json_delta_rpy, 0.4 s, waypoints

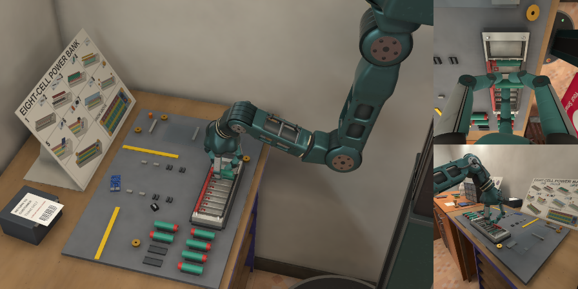R 434 7 73, 0 1 -100, -89 45 0, 19, tips 0 -16 150, 13 7 150, -20 11 152. Base. Camera 78 1125 1267, 23 -69 -68, -95 -31 0

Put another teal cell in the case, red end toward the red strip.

{"arm": {"position": {"x": 0.2, "y": -1.3, "z": -10.3}, "rotation": {"roll": -0.2, "pitch": 0.1, "yaw": 0.0}, "grip": 0.03, "thumb": {"thumb_x": 0.0, "thumb_y": 1.6, "thumb_z": -0.9}, "index": {"index_x": -3.4, "index_y": -2.2, "index_z": -2.0}, "middle": {"middle_x": 10.3, "middle_y": -6.1, "middle_z": -5.0}}, "base": {"forward": 0.1, "left": 0.0, "turn_left": 0.0}}
